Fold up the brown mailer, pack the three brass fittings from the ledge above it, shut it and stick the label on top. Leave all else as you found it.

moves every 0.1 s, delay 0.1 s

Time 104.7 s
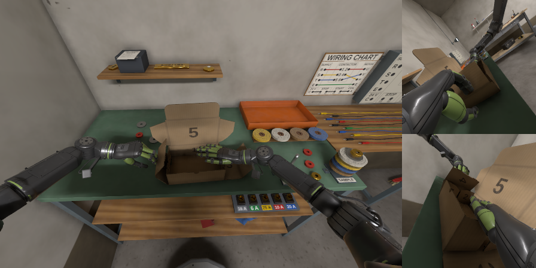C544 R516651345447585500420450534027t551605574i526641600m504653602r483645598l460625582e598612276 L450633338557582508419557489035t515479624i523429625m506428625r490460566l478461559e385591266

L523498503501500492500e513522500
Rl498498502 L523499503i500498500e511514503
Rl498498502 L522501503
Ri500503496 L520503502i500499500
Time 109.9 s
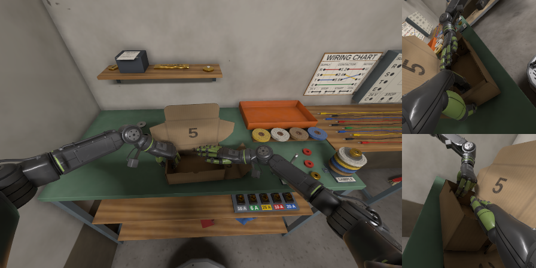C544 R515650346447585499420450534027t551605574i526641600m504653602r483645598l459621587e597612277 L468643342501600504401502486017t515471625i523440625m506440624r490458551l477458551e395583284

Rl500501499 L495514497496500499500r500500501
Rl500503497 L493506497496500498500
Rl500503497 L493498497496500494500m500499500r500500502
Rl499502497 L493493497498499489500r500500502
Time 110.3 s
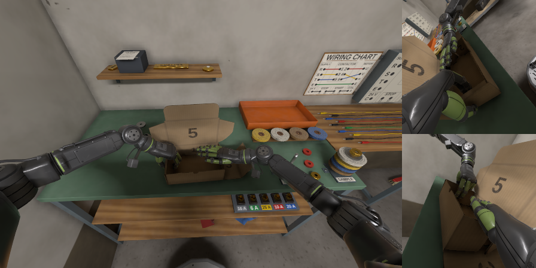C544 R515650345447585499420450534027t551605574i526641600m504653602r483645598l460621587e597612277 L467643341502600503401502487023t515473624i523436625m506436624r490458551l477458551e395583284

L493492498500499486500r500500502
Rl499502498 L494495499501499484500
Rl499500499 L496501500501500486500
Rl499501499 L498506501501500491500
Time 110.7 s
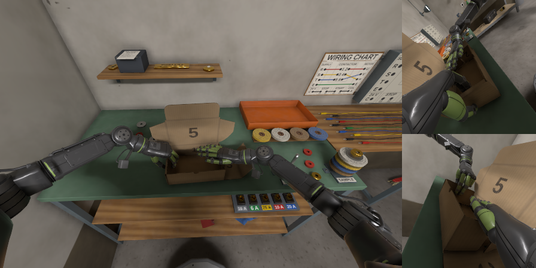C544 R516650345447585499420450534027t551605574i526642600m504653602r483645598l460623584e598612276 L466640340523597504404523487023t515473624i523435625m506434624r490457553l477458551e392588277

L499507501500499496500i500502500m500502500r500500499
hold
Ri501503497l499500500 L498506500499500500500i500502499m500502499
Ri501503496l499499501 Lm500502499
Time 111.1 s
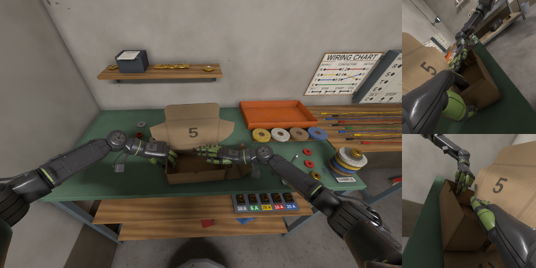C544 R515650345447585499420450534027t551605574i526642599m504653602r483645598l460624584e597612277 L466640341529596506405530487022t515473624i523436625m506435625r490457553l477458551e391590276

L498506500
Lt500499500i500498500m500499500r500501501l500501502
Ri500499501l499499501 L499502500t500495500i501497501m500498501r500503513l501503509
Ri500499501 L500495500i501497501
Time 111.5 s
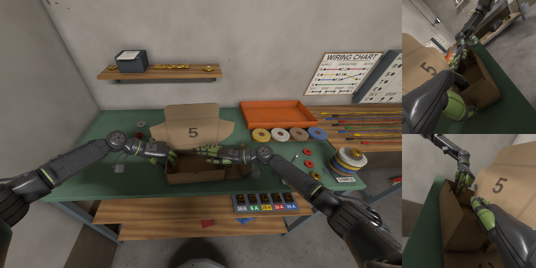C544 R515650345447585499420450534029t551605574i527644596m504653602r483645598l460624584e597612277 L466640340529595506405530488022t515473624i523436624m506435624r490457553l477458551e391590276

Rl499499501 L501492501t500495500i500498501m500499501
Rl499499501 L501492501t500496500
Lt500501500
Rl499499501 L500498500499500502500t501492498i500505499m500505498r500499499l501500499
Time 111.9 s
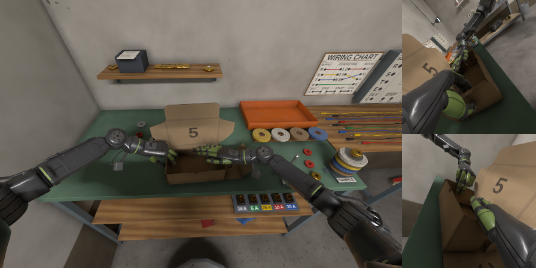C544 R515650345447585499420450534028t551605574i527643597m504653602r483645598l460623585e598612276 L466638340529596505405529487021t515468625i524432626m506432626r490460566l478461560e391589276

Lt501484494i499509497m500510496r500500497l501500497
L501500500500501502500t502478492i499512497m500512495
L501500500500500502500i499509497r500500497l501500497
L502499500500500501500t502485494r500500497l501500497
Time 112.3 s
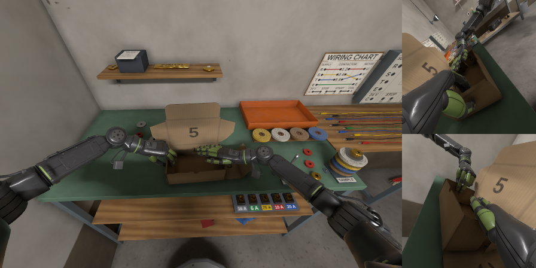C544 R516650345447585499420450534028t551605574i527643597m504653602r483645598l460623585e598612276 L466638340526596504404527487009t515462622i523438624m506438624r491460563l479461557e391588276

L503499500i499505499m499506498
Lr499500497l500500498e500497502
Li499506499r499500497l500500498
Lt502485495m500507498l500500498
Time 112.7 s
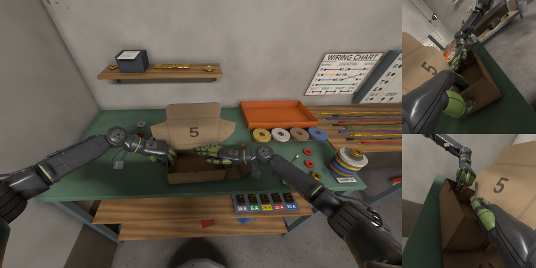C544 R516650345447585499420450534028t551605574i527643597m504653602r483645598l460623585e598612276 L466638340525597504404526487005t515460622i523440624m506439623r491460560l479461555e391587277

Li500506498r500499498l500499498
L503501501t501488496i500505499m500505499
L503503501t501489496i500503499m500504498l500499499
L503505500500500501500t501491497m500503499r500499499l500499499
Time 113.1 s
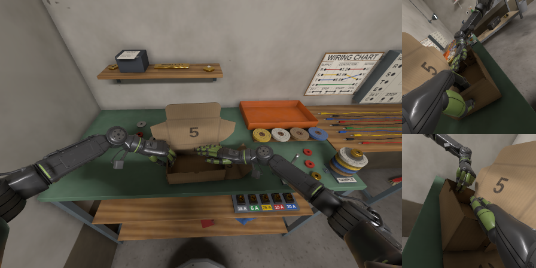C544 R516650345447585499420450534028t551605574i527643597m504653602r483645598l460622585e598612276 L466638340525597504404526487005t515460623i523440624m506440624r490460558l479460552e391587277

L504507500500500503500t501492497i499502499
L504510500499500505500m500502499r500499499l500499499
L505512501499500506500t500494498i500502499r500498499
L505513500499500508500
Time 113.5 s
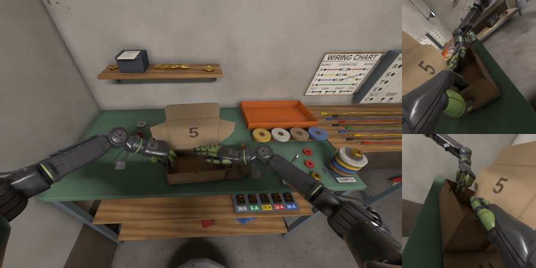C544 R516650345447585499420450534028t551605574i527643597m504653602r483645598l460622585e598612277 L466640340522598504403522487005t515460622i523440624m506440624r490459556l478459551e392587278

L505516500498501509500t501493498i500501500
Rl500501500 L505518500497501510500t501493498
L505520500496500510500
L504521499496500509500r499500502
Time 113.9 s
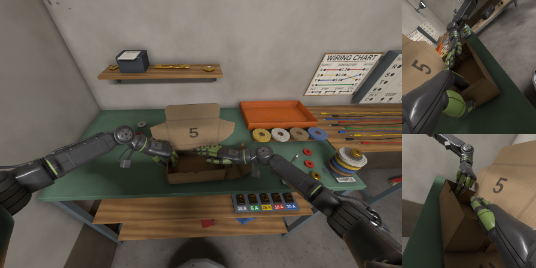C544 R516650346447585499420451534028t551605574i527643597m504653602r483645598l460623585e598612277 L466641341511599504401511487007t516462623i523441624m506441623r490457554l478458551e394584282

Rl500501499 L503521499496500506500
Rl499500500
L501520498
Rl499500500
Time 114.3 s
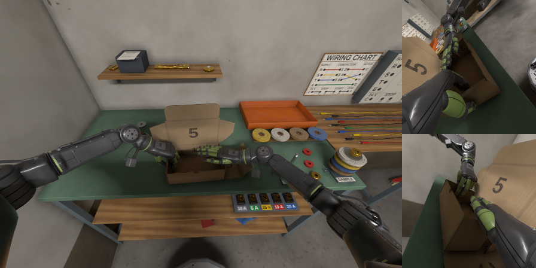C544 R516650346447585499420450534028t551605574i527643597m504653602r483645598l460624585e598612278 L467642342503600505401503487009t516465624i523441624m506441623r490457553l478458550e395583284

Rt500500499 L500519498495500501500
hold
Lt500490497r500500502
Rt502500501 L500520498t500495499r500500501
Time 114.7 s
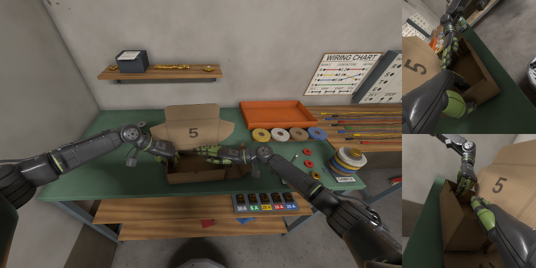C544 R516650346447585499420450534028t550606573i527643597m504653602r483645598l461624585e597612278 L467642342502600504401503487010t516466624i523441624m506441623r490457553l478458550e395583284

Rt504499501l499499500 Lt500501500m500499500
Rt500500501 L499521497t500502500i500497500m500497500r500500501
Rt499500500l499500499 L499521497t500502499i500496500m500496500
Rl499499500 Lr500500501
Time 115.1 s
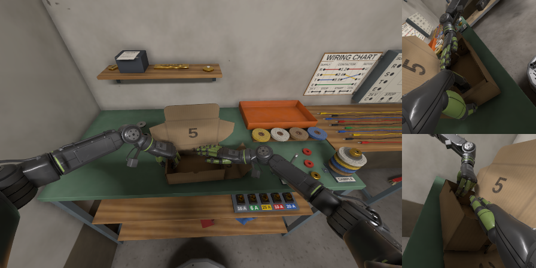C544 R515650345447585499420450534028t552605574i527643597m504653602r483645598l460623585e597612277 L468643342502600504401502487018t516472625i523439624m506438623r490458551l478458550e395583284

Rt498500500l499499501 Lr500500503
Rt498500501l499500500 Lt501496499
Rt498500501l499501499 Lr499499504
Rt498500501l499500500 Lt501495499
Lt501494499r499499505
Lt501493499
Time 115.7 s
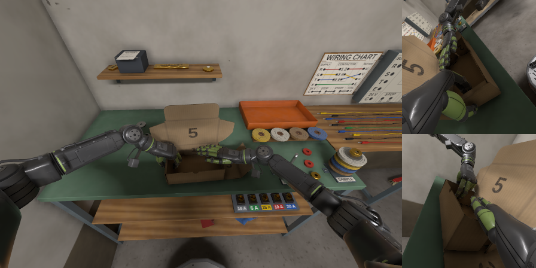C544 R515650346447585499420450534028t549606574i527643597m504653602r483645598l460623585e597612277 L468643342501600504401502487021t516473624i523437624m506437623r490458550l478458551e396583284

L495512497r500499505
Rl500500501 L494504497496500498500t501493499r500499506
L494497497496500496500t502493499r500499505
L495493498498499495500m500501500e493496495
Rl499500500 L497492499499499496500r499500502e495496497
